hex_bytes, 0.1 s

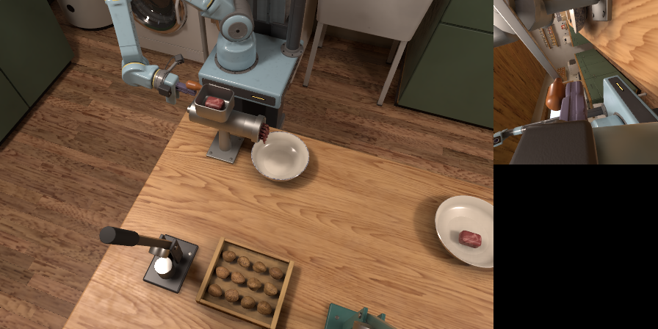R -169 864 804, 93 13 -34, -12 99 5, 0. Base. Camera 959, 0 85 53, 100 0 0

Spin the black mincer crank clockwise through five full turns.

80C6DD7E3800800800FFF800800800
